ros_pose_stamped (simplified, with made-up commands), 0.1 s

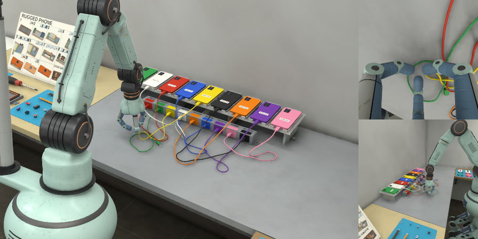R 374 55 26, -1 0 -100, 29 -96 0, 15, tips 0 -16 133, 14 8 132, -13 8 132. Base. Camera -874 -842 1019, 74 41 -53, 48 -87 0
pose: {position: {x: 0.3739, y: 0.0548, z: 0.0257}, orientation: {x: 0.989, y: 0.148, z: -0.003, w: 0.001}}
gripper: {position: 0.0154}
thumb: {thumb_x: 0.0000, thumb_y: -0.0157, thumb_z: 0.1326}
index: {index_x: 0.0138, index_y: 0.0079, index_z: 0.1324}
middle: {middle_x: -0.0133, middle_y: 0.0079, middle_z: 0.1323}
base: {forward: 0.0000, left: 0.0000, turn_left: 0.000}

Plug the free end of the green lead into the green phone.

pose: {position: {x: 0.3727, y: 0.0541, z: 0.0067}, orientation: {x: 0.979, y: 0.204, z: -0.003, w: 0.001}}
gripper: {position: 0.0155}
thumb: {thumb_x: 0.0000, thumb_y: -0.0157, thumb_z: 0.1325}
index: {index_x: 0.0139, index_y: 0.0079, index_z: 0.1323}
middle: {middle_x: -0.0126, middle_y: 0.0079, middle_z: 0.1324}
base: {forward: 0.0002, left: 0.0000, turn_left: 0.000}
